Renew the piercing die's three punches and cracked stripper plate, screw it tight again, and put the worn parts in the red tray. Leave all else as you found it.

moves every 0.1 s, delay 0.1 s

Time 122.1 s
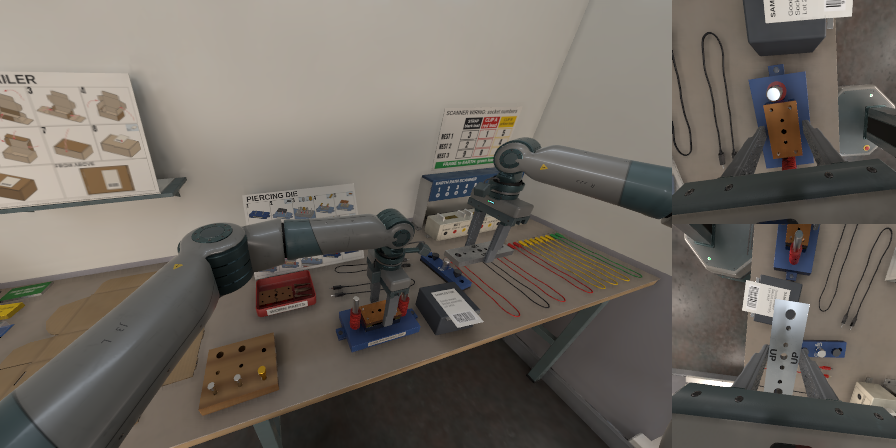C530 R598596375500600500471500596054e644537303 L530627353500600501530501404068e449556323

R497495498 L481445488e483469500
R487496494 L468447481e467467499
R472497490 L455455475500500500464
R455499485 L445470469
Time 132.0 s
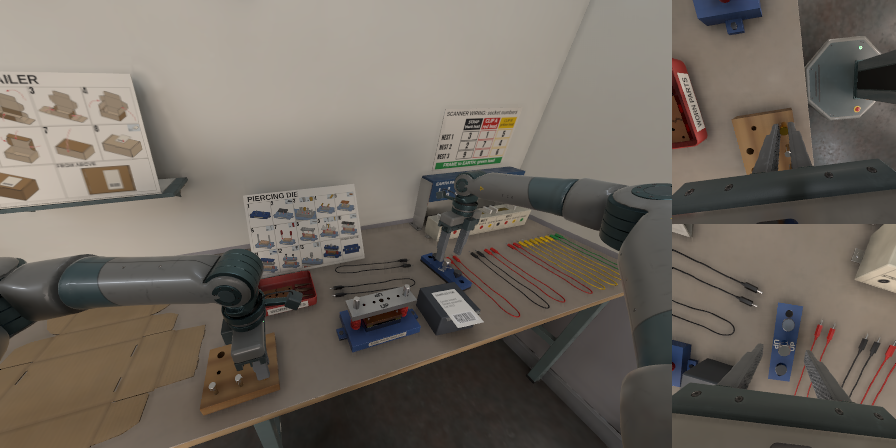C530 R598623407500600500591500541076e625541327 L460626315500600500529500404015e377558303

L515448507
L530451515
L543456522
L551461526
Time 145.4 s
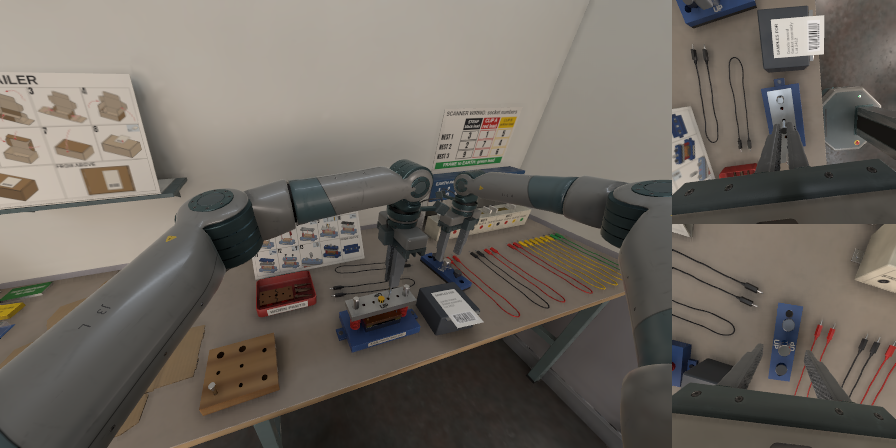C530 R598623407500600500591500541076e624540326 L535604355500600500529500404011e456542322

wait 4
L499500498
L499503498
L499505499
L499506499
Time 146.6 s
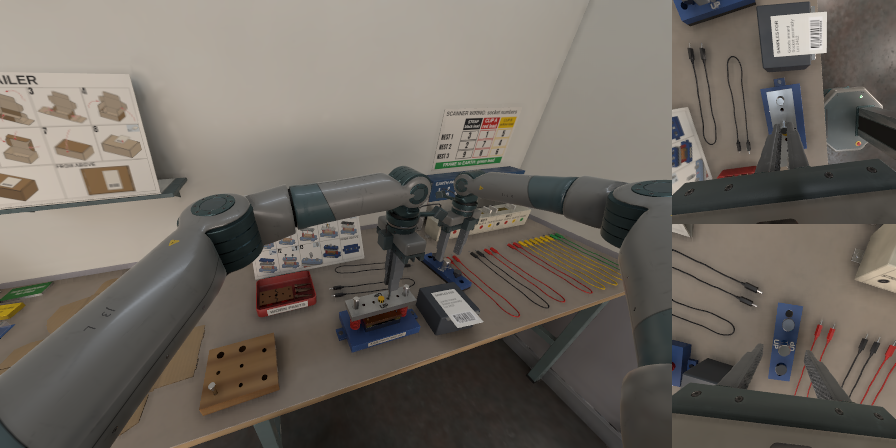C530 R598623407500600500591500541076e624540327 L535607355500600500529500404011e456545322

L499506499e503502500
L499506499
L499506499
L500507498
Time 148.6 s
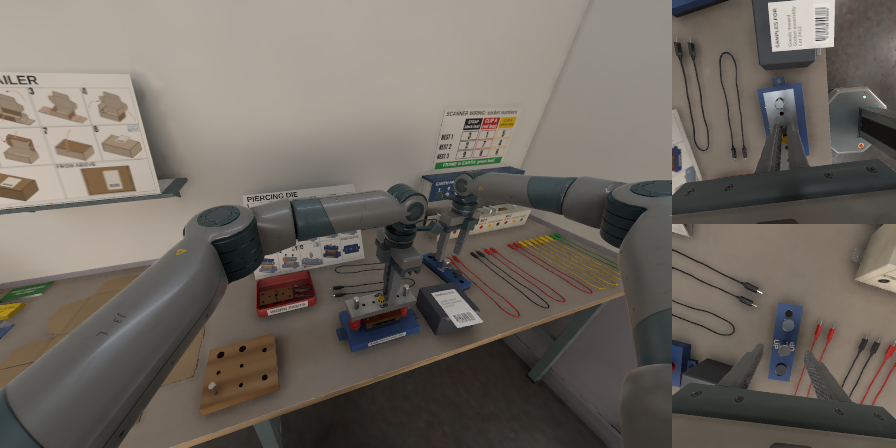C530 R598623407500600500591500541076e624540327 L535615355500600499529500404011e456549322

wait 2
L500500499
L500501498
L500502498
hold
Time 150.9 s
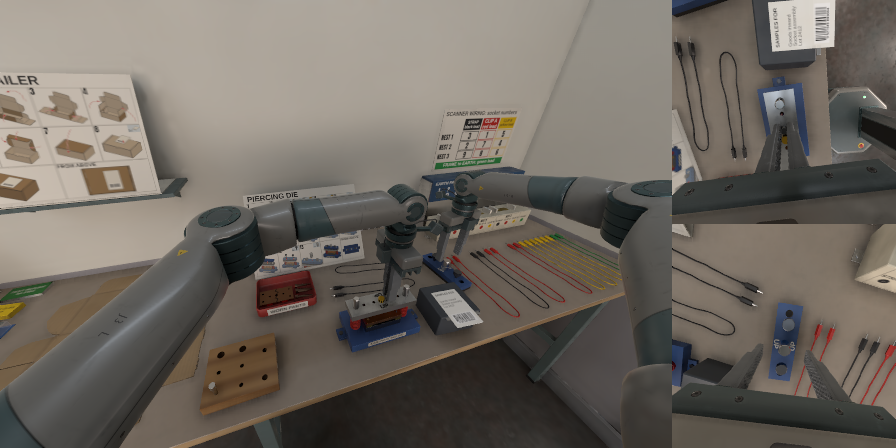C530 R598623407500600500591500541076e624540327 L535616355500600500529500404011e457549323

L501502497
L500501496
hold
L500501496
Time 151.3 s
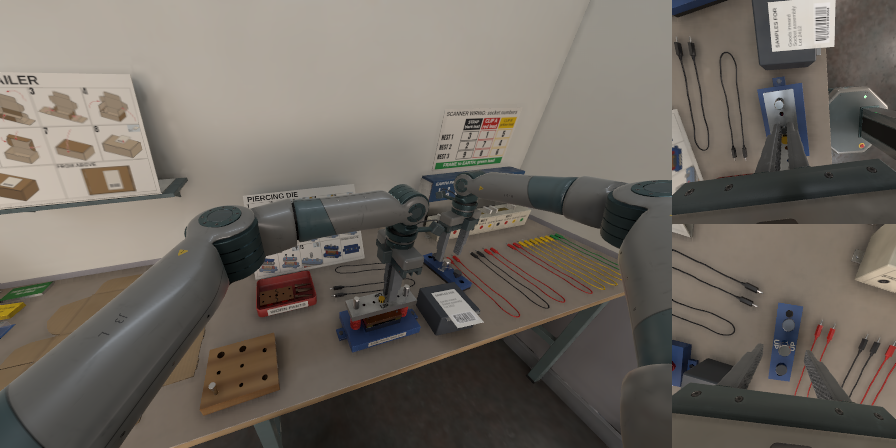C530 R598623407500600500591500541076e624540327 L535616355500600500529501404011e456549323

L499501496
L498501496
L497501497
hold
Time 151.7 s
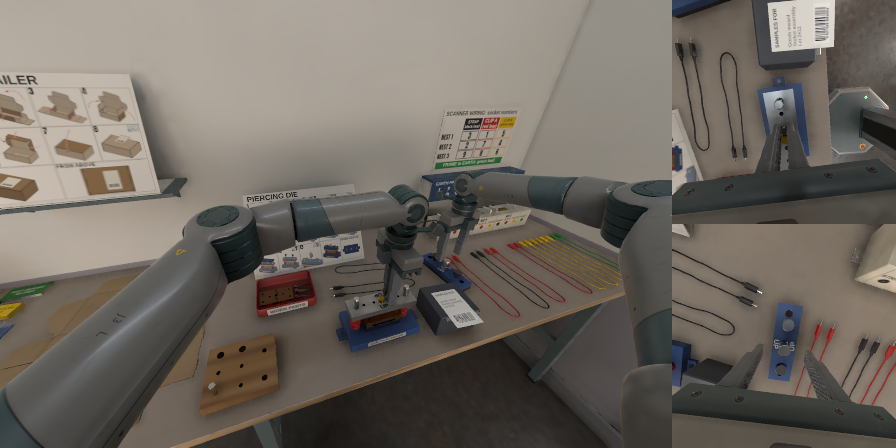C530 R598623407500600500591500541076e624540326 L535616355500600501529501404011e455549323

L497502498
L497502498
L496501499
L497501500
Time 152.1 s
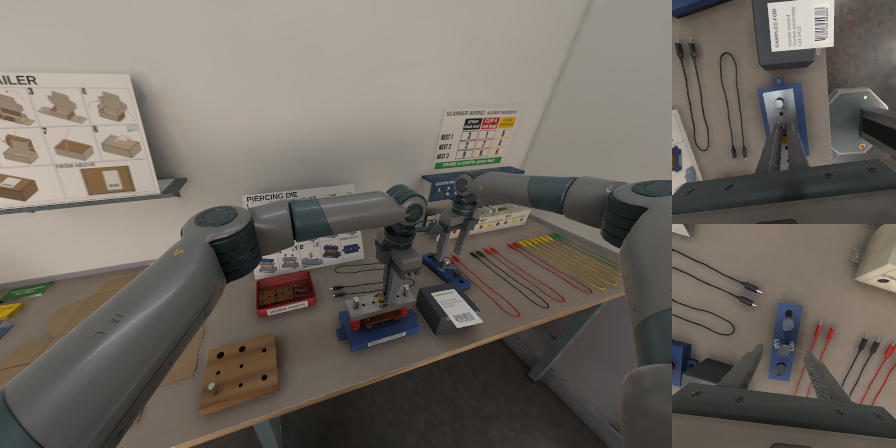C530 R598623407500600500591500541076e624540327 L534616355501600500529500404011e455550323

L498502501
L498501500
L498500498
L498500498
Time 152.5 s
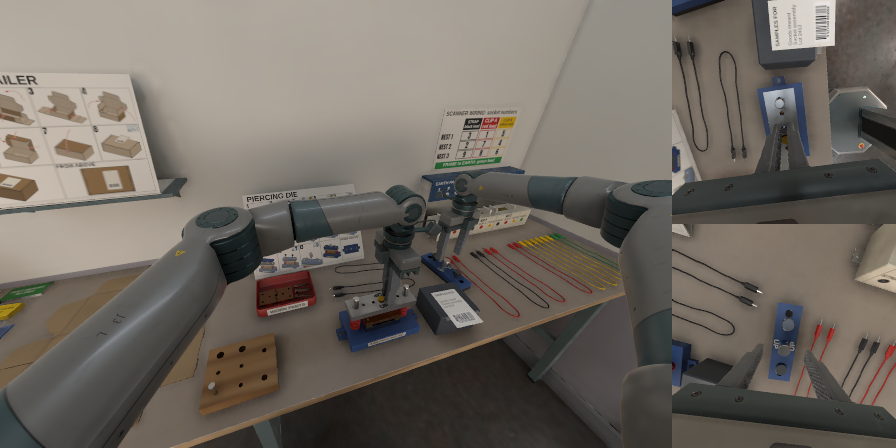C530 R598623407500600500591500541076e624540327 L534616355500600499529499404011e455550323

L498501498
L498502498500500500500
L499502498
L499502498500500499500
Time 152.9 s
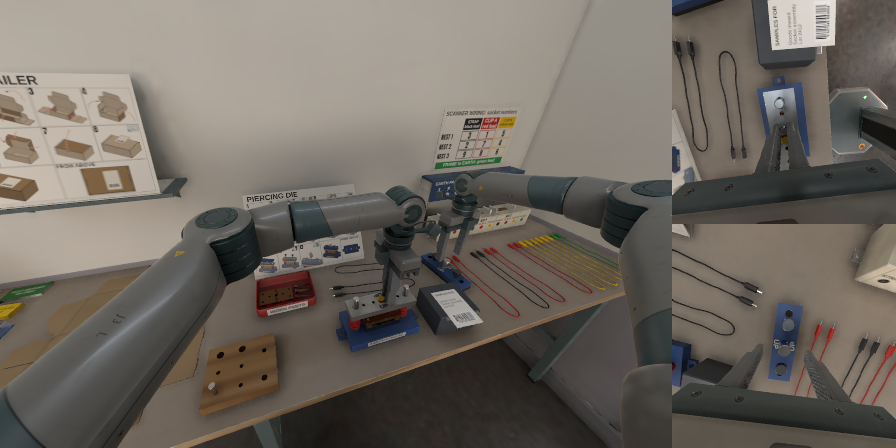C530 R598623407500600500591500541076e624540327 L534617355501600500529500404011e455550323

hold
L500501499
L500501499
L500502499501500499500
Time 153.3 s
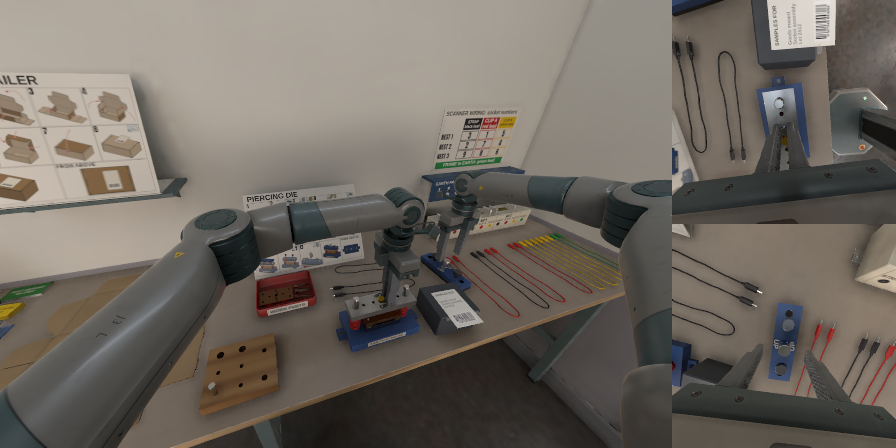C530 R598623407500600500591500541076e624540327 L534617355501600500529499404011e454551323

hold
L500503499
hold
L500502499
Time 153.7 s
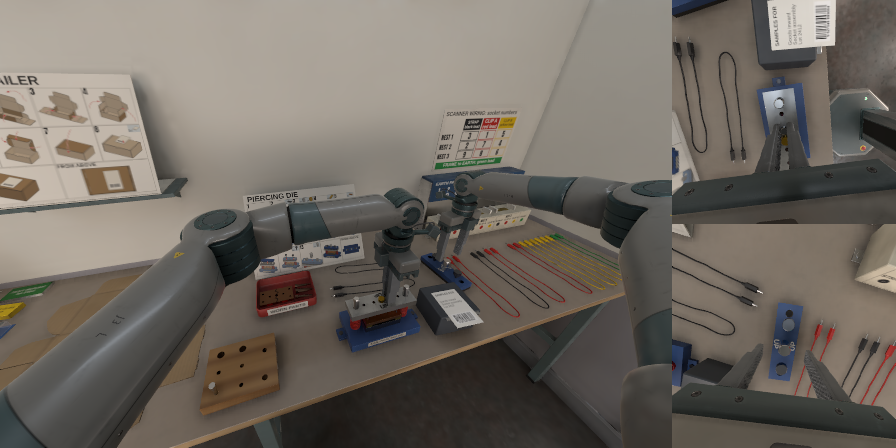C530 R598623407500600500591500541076e624540327 L535617355502600501529500404011e454551323

hold
L499501499500500500500
hold
L499499499
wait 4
L500499499500500500514
hold
hold
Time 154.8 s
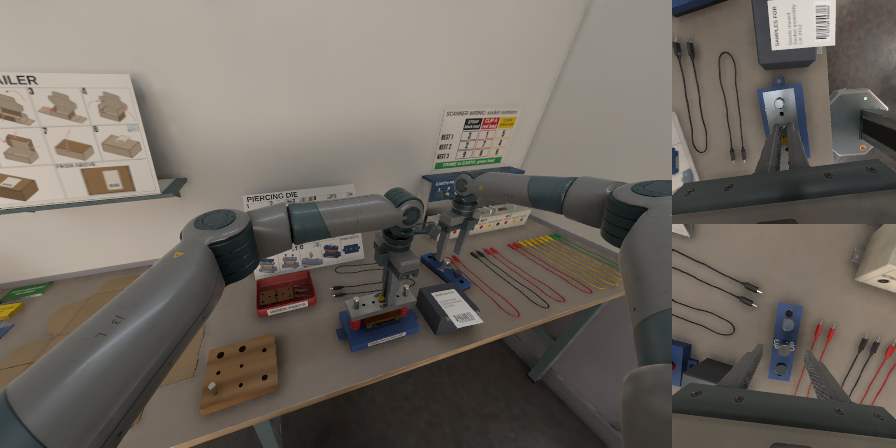C530 R598623407500600500591500541076e624540327 L534617355502600500529500404011e454551323

hold
hold
hold
hold
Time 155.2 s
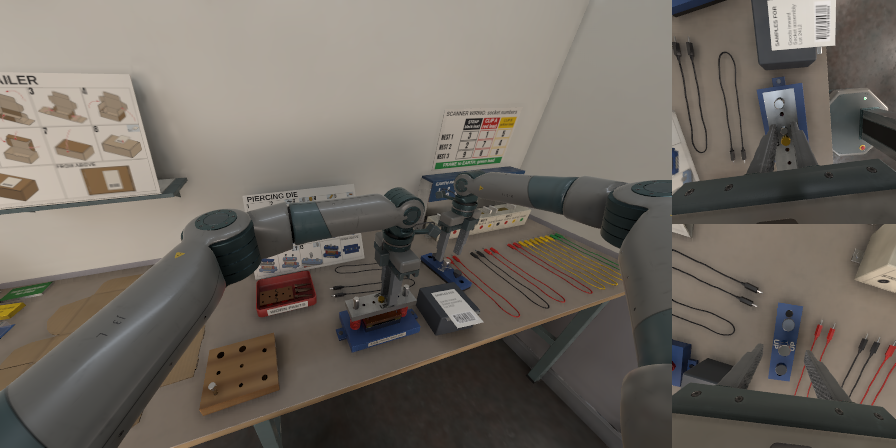C530 R598623407500600500591500541076e624540327 L535617355502600500529500404025e454551323

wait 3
L498494498
L495481497
L487470493
L472467485
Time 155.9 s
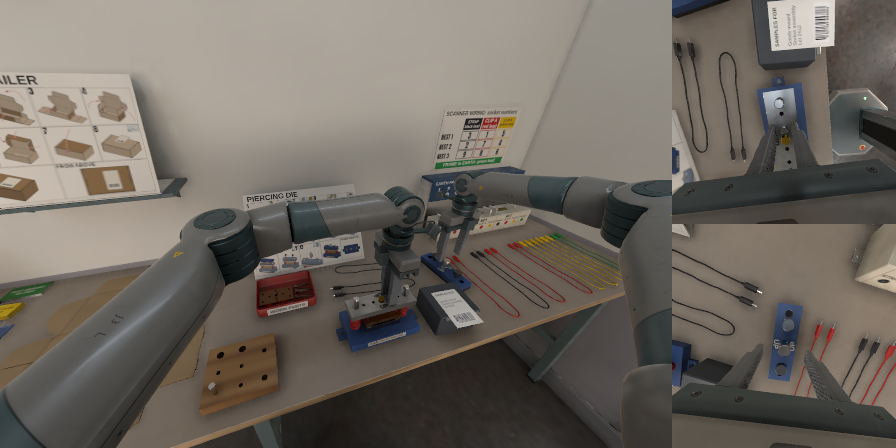C530 R598623407500600500591500541076e624540326 L533613355502600500529500404025e453549323

L456472478
L444482473e442490501
L438491470500500500507e434494498
L436497468
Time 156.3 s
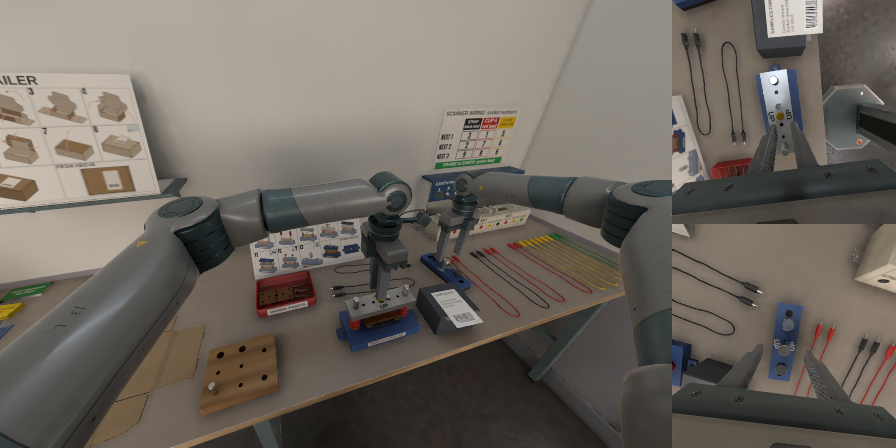C530 R598623407500600500591500541076e624540327 L521607349502600501529500404025e435545323

L436499467499500501500
L435500467
L435501467
L435503467
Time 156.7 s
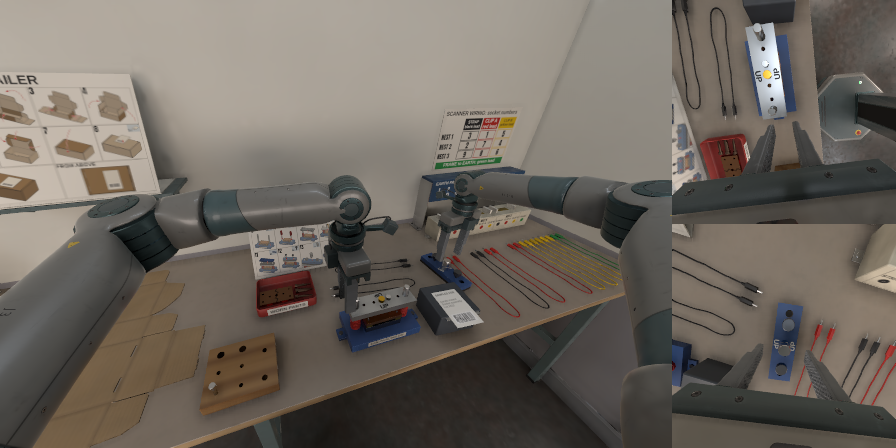C530 R598623407500600500591500541076e624540327 L501606339502600501529501404032e414545320

L435504467e439505480
L435506467e438504476
L435508467
L435509467499500501500
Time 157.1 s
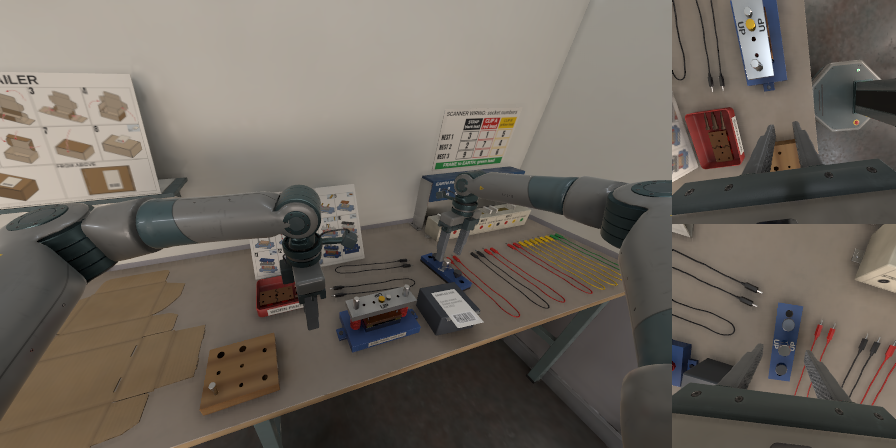C530 R598623407500600500591500541076e625540327 L481608329502600501529501404032e394546313

L435509467
L436509468
L436509468499500501500
L436509468
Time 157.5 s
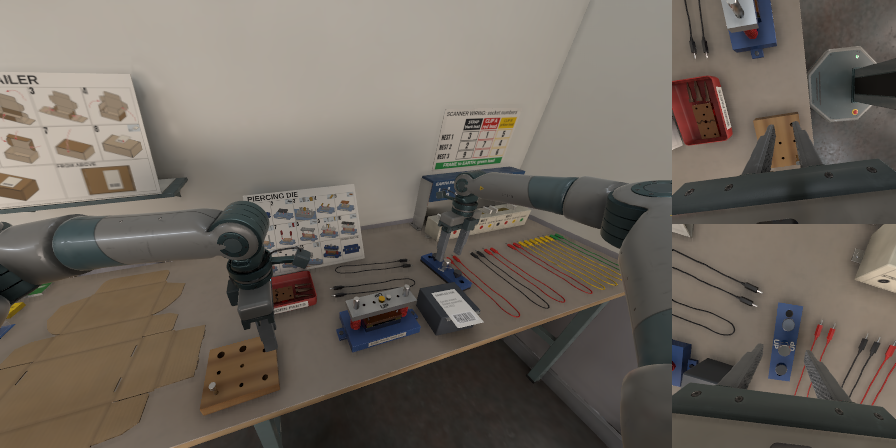C530 R598623407500600500591500541076e625540327 L461611319501600501529501404032e374549301

L439511469
L446515472
L457520478499500501500
L472524485
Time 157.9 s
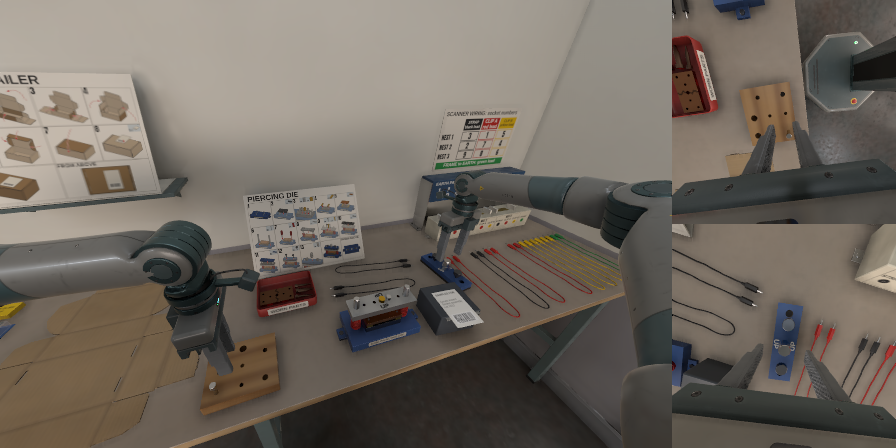C530 R598623407500600500591500541076e625540327 L442615310501600501529501404032e358553286

L485523491
L494515496
hold
hold
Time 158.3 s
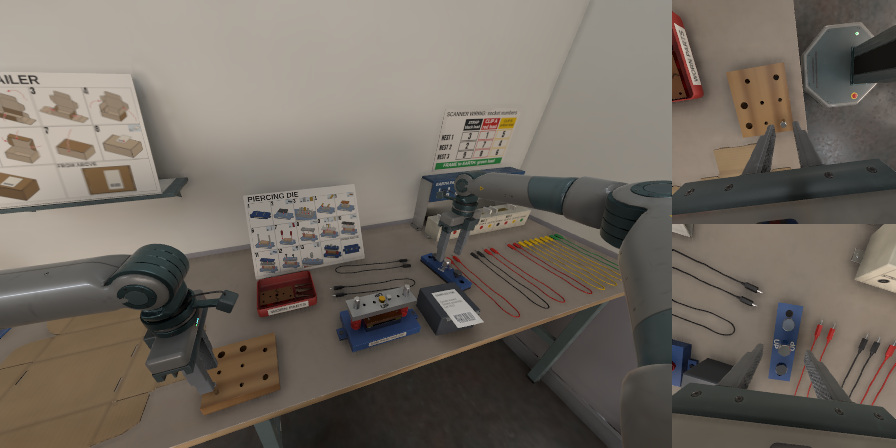C530 R598623407500600500591500541076e625540327 L437621308500600500529500404032e356557282

hold
hold
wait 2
L499510499
L500520499e500511500
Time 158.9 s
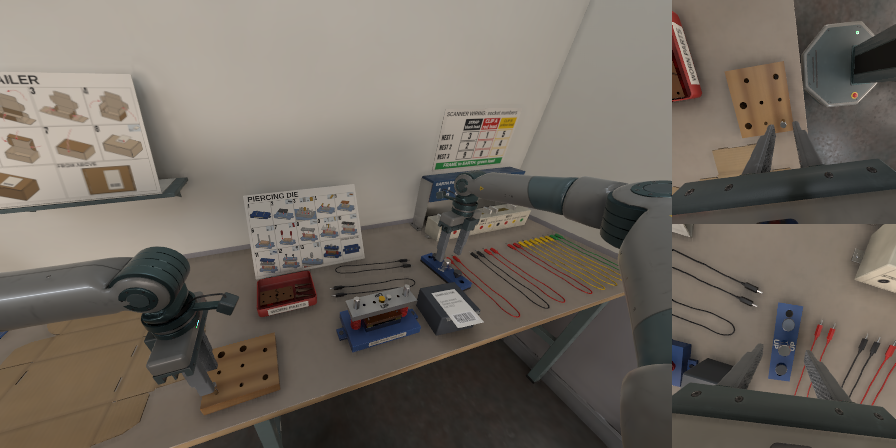C530 R598623407500600500591500541076e625540327 L437623308500600500529500404032e356558283

L500525499
L500522500
L499514500
L499507499
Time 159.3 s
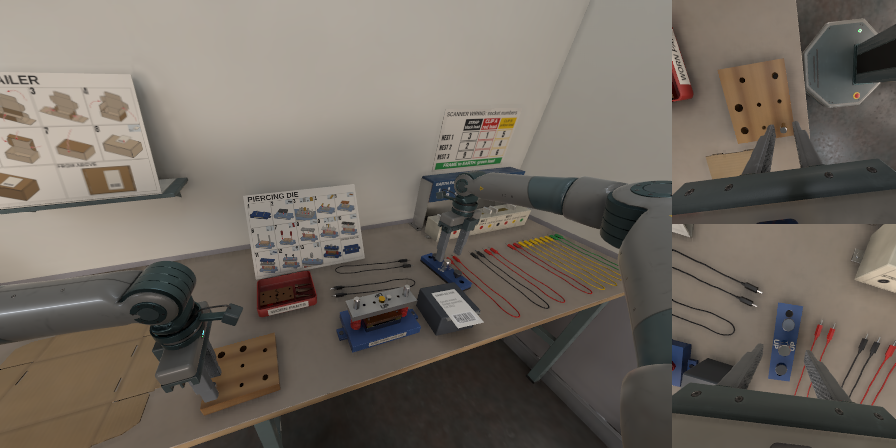C530 R598623407500600500591500541076e625540327 L437629308500600500529500404032e356562282

hold
hold
hold
L500499499500500500468
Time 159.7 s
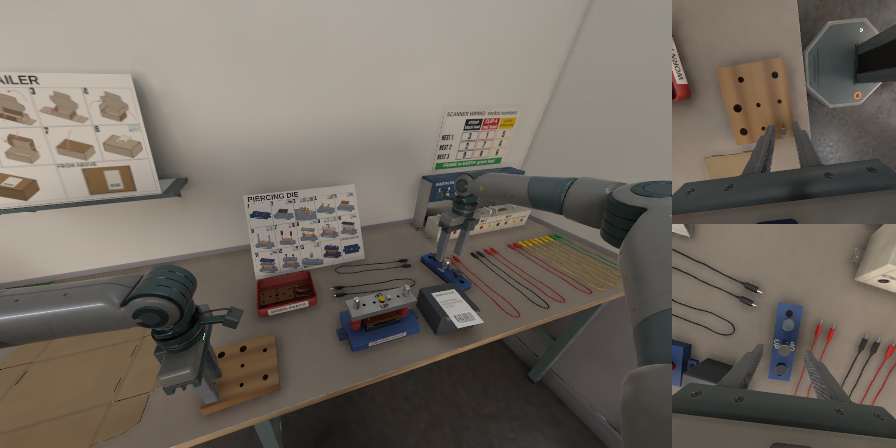C530 R598623407500600500591500541076e625540327 L437630308500600500529500404032e356562282

hold
hold
hold
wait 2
L499488499
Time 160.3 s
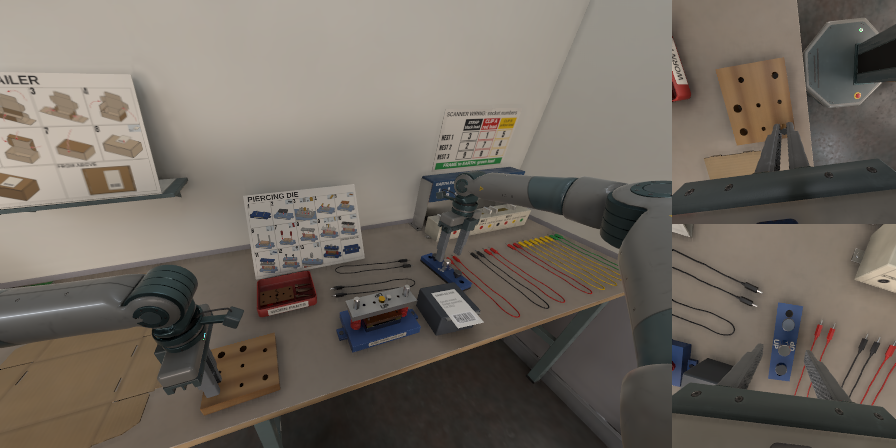C530 R598623407500600500591500541076e625540327 L437630308500600500529500404011e356562283

L501476499
L507464503
L516460507
L532462515
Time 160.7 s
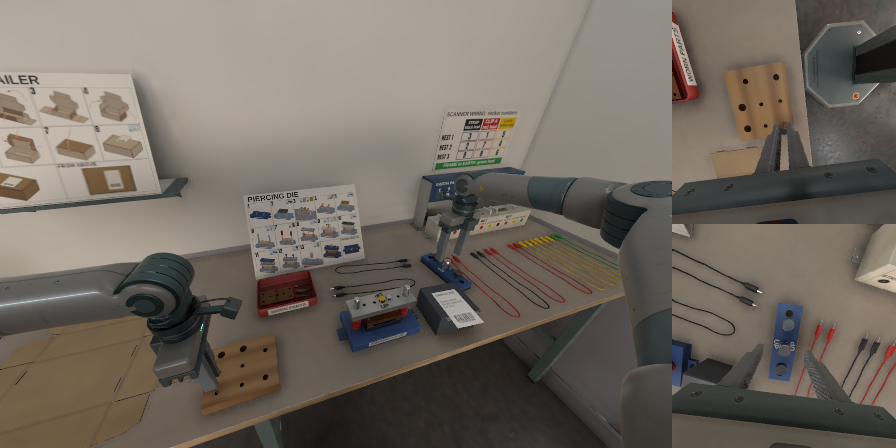C530 R598623407500600500591500541076e625540327 L439621309500600500529500404011e357557285

L546466522
L555469527
L560470529e556477547
L561471529e558476543
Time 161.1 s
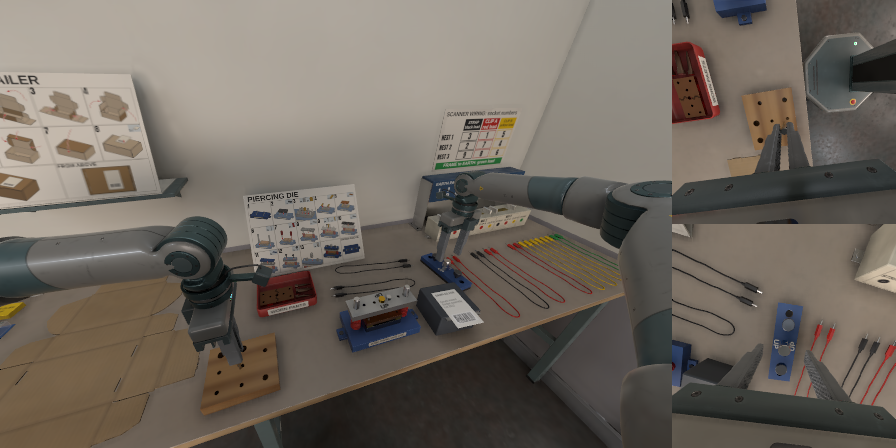C530 R598623407500600500591500541076e625540327 L454611317500600499529500404011e372549299

L561471528
L561471529
L561472529
L561473530
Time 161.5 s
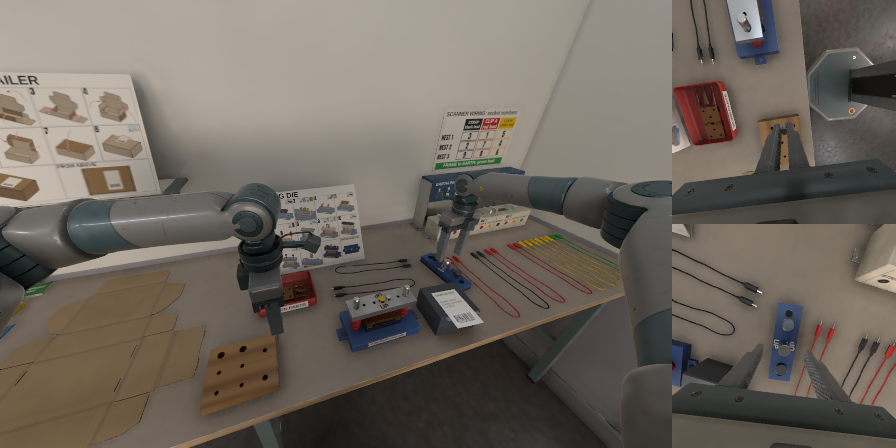C530 R598623407500600500591500541076e625540327 L474602327500600499529499404011e391542311

L562476529
L563481530
L564487530
L564492531
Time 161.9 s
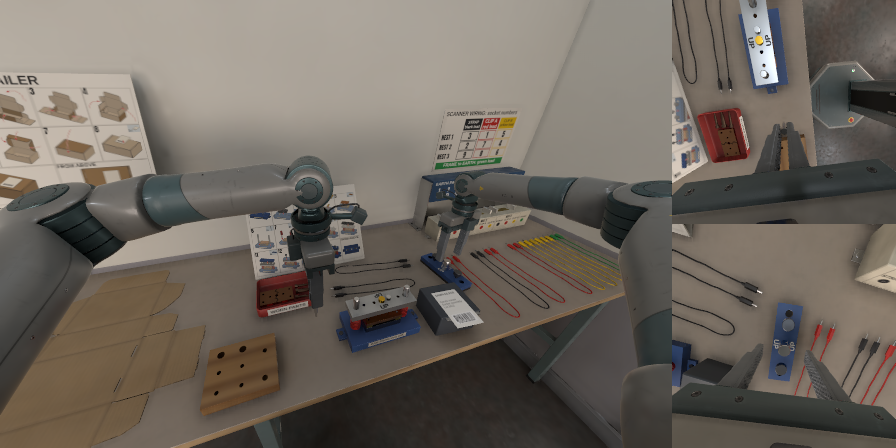C530 R598623407500600500591500541076e624540327 L494595337500600499529499404011e412538318

L565496532e570496512
L564499532
L561503530
L550511524
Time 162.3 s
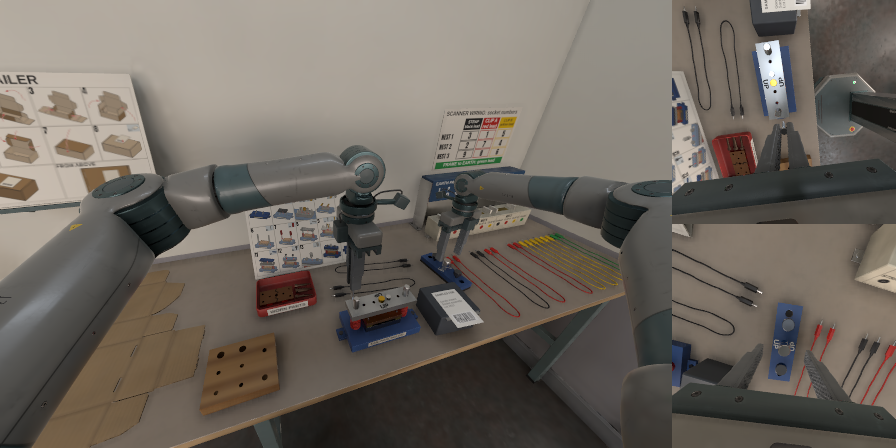C530 R598623407500600500591500541076e624540326 L515594347500600499529499404011e434536322

L537519518
L521524511
L510525506
L504518502
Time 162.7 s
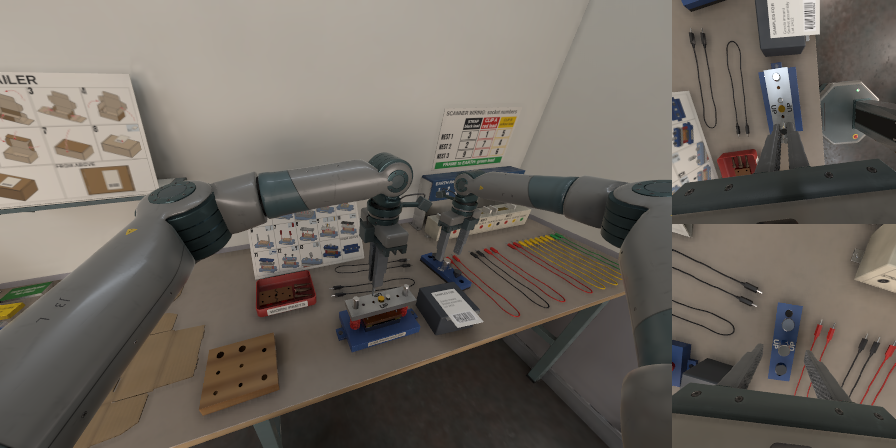C530 R598623407500600500591500541076e624540326 L524601352500600500529500404011e444541323

L501510500
hold
hold
hold
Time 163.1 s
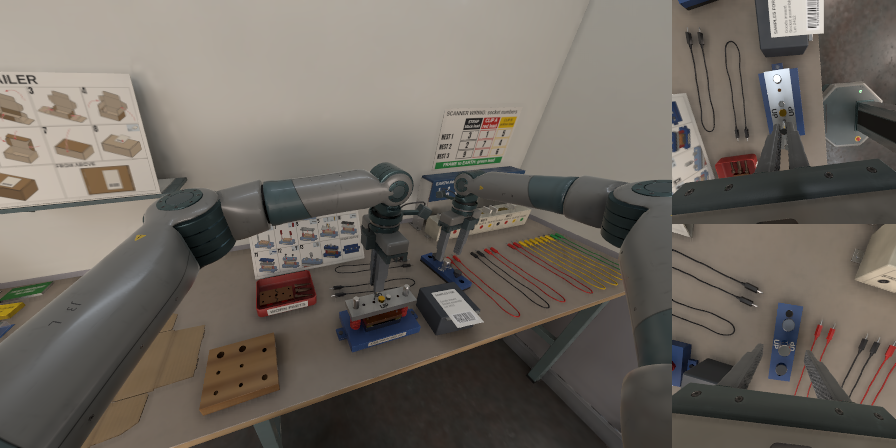C530 R598623407500600500591500541076e624540326 L525604352500600500529500404011e445542323

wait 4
L499501498
L499504499
L499506499
L499506499
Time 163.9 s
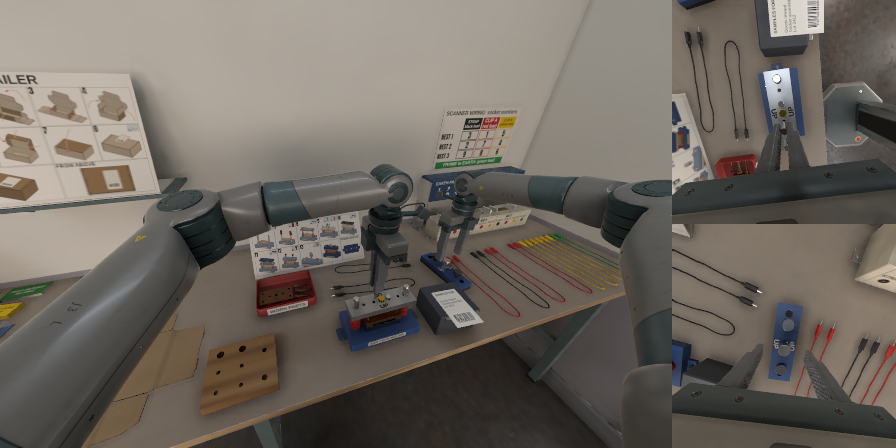C530 R598623407500600500591500541076e624540327 L525605352500600500529500404011e445543323

L499506498
L499507498
L499507498
L499507499
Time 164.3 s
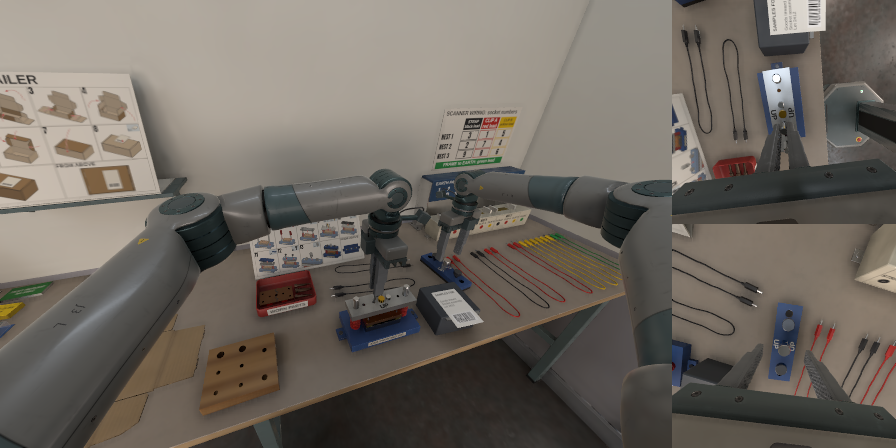C530 R598623407500600500591500541076e624540327 L525607352500600500529500404011e444545323

L499506499
L500506499e502502500
L500507499
L499507499
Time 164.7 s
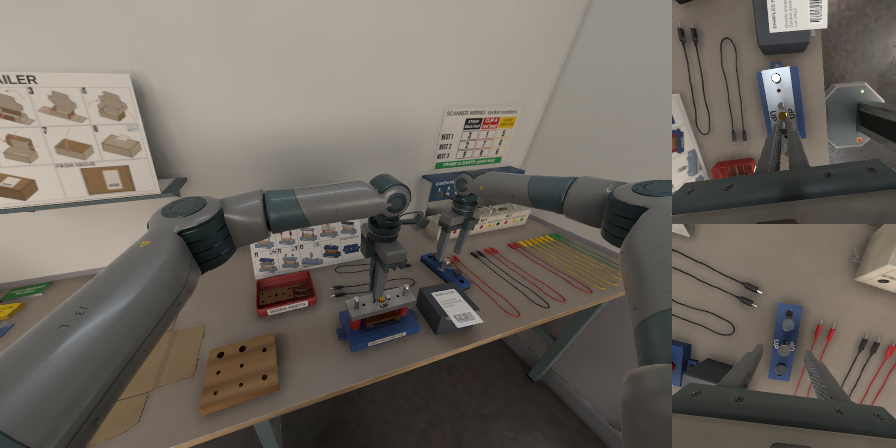C530 R598623407500600500591500541076e624540327 L525610352500600500529500404011e445546323

L499507499
L499507499
L499507499
L499507499
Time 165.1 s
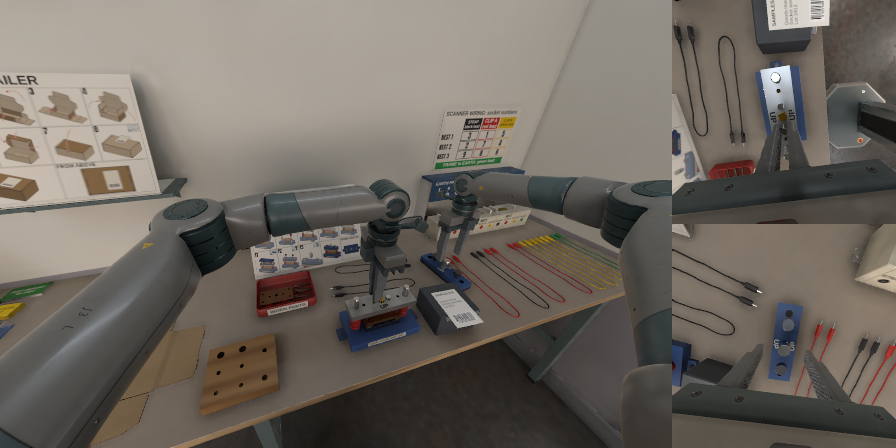C530 R598623407500600500591500541076e624540327 L525613352500600500529500404011e444547323

L499507499
L499507499
L499506499
L499506499
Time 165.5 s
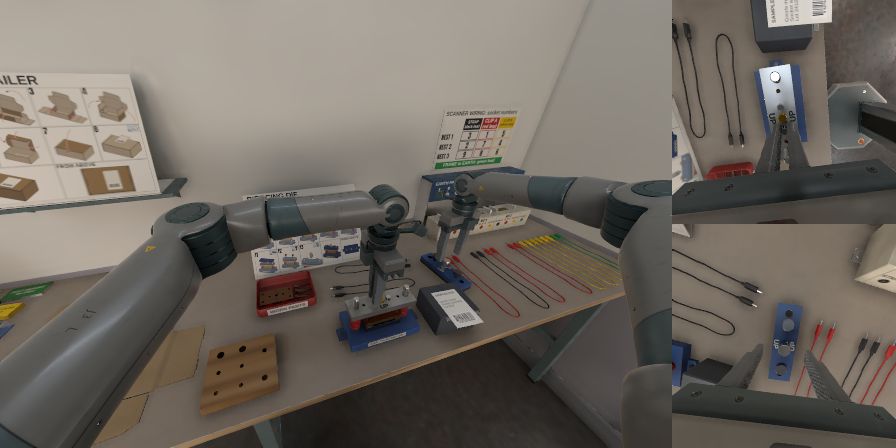C530 R598623407500600500591500541076e624540327 L525615352500600500529500404011e444549324

L499506499
L499506499
hold
hold
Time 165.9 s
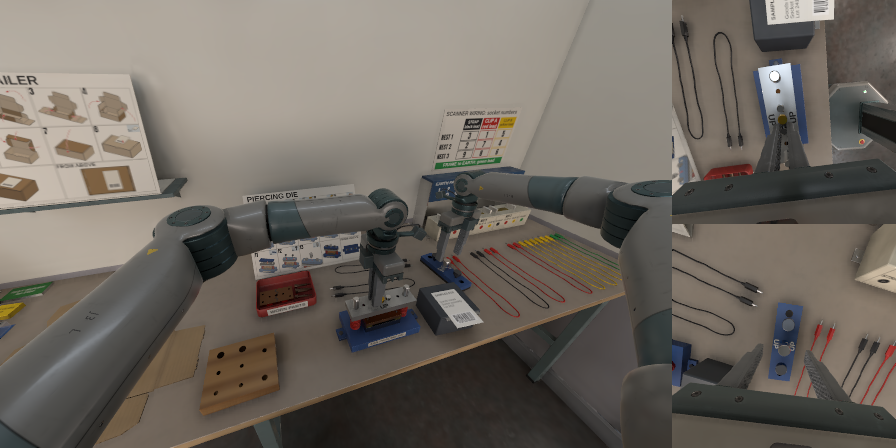C530 R598623407500600500591500541076e624540327 L525617352500600500529500404011e444550324

hold
hold
R499508499 L499499499501500500514
R500518499
R500529499
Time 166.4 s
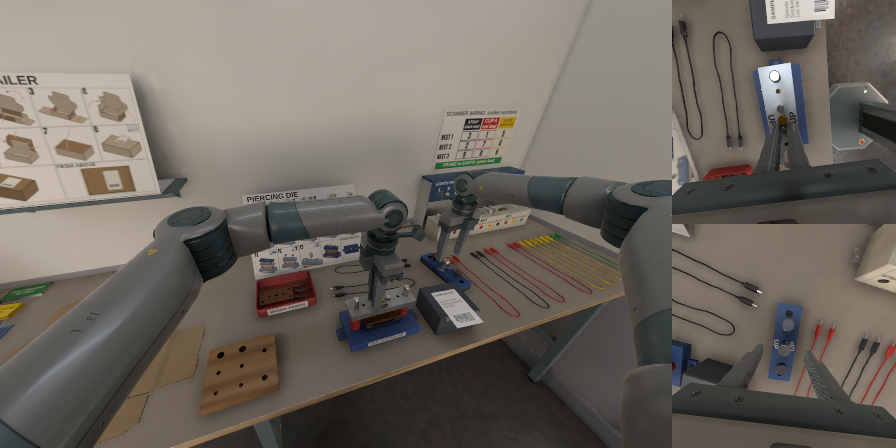C530 R598624407500600500591500541076e624541327 L525618352500600500529500404025e444550324

R500535498 L499497498
R500535498 L497486498
R500533498 L493473496
R499526498 L479464492
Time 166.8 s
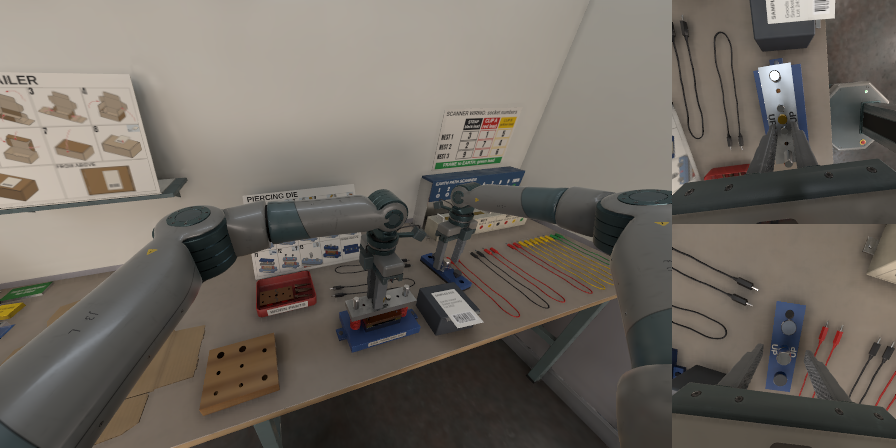C530 R598635407500600500591500541076e623546328 L524616352500600500529500404025e443548323

R499519498 L464462487500500500540e468478498
R499511499 L450470483500500500540e452482496
R499504499500500500460 L442478481499500500533e444487494
R499501499500500500460 L437485479
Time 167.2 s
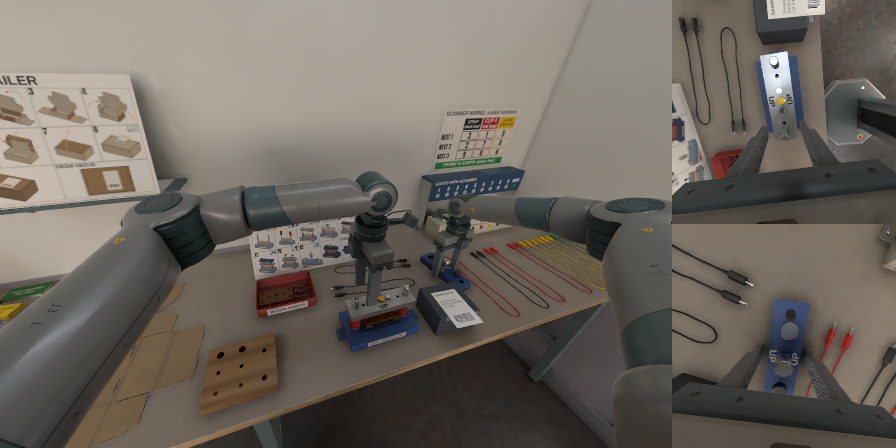C530 R598642407500600500591500541075e623549329 L513605348500600501529501404076e429542322

R499499499500500500460 L435488478
R499499499500500500490 L435489478
R500499499500500500490 L435490478
R500499499500500500490 L435490478
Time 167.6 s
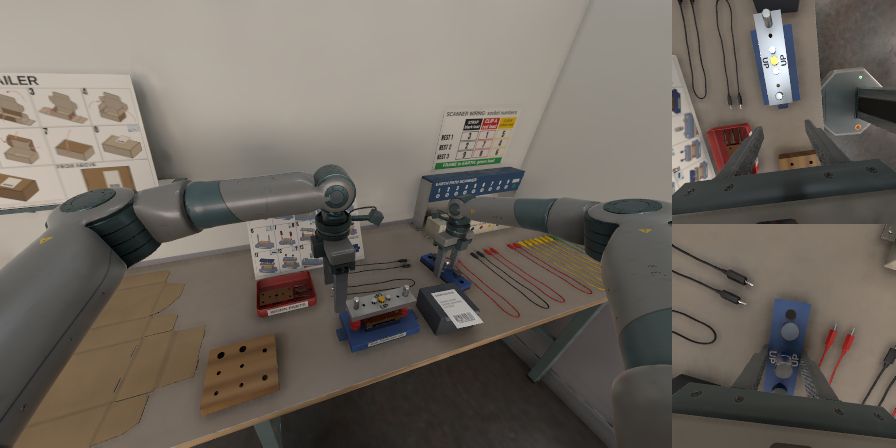C530 R598642407500600500591500541054e623549329 L491601341501600501529500404076e409541318

L434490478e441496476
L435490478
L438490480
L449492483
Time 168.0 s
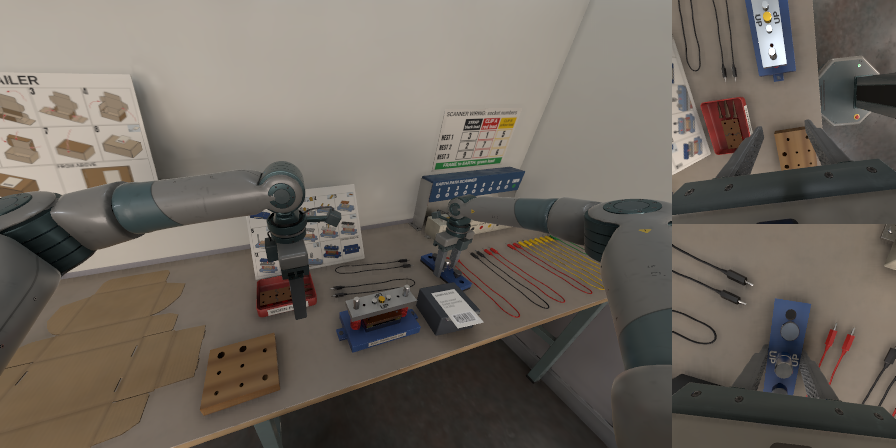C530 R599642407500600500591500541054e623549329 L473598336501600501529500404076e390540310

L461493486
L476496491
hold
hold
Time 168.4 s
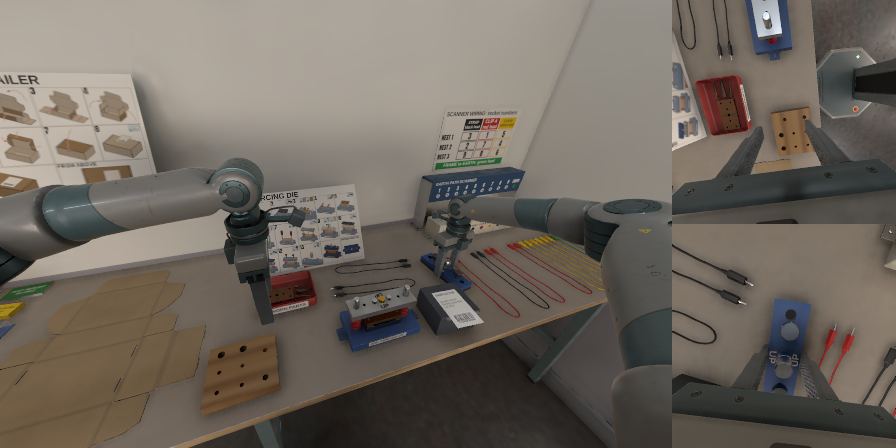C530 R599642407500600500591500541054e623549329 L461596332501600500529500404076e381540305

hold
hold
hold
hold
